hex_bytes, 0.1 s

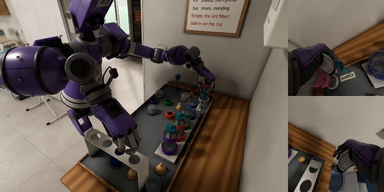R -59 332 287, 0 100 0, 74 0 -68, 28, tips 15 26 124, 24 68 125, 6 68 125, -10 40 66. L 344 452 774, 0 100 0, -90 0 43, 15, tips 15 -31 125, 24 -61 126, 6 -60 125, -10 -40 66. Base. Camera 1477, -1 53 85, 100 2 0

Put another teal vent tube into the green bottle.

800800800800800800B7A800800800800800800800800800800800800800800800800800800F1780C7A37E07F38347F58008227F58008017D1800800800
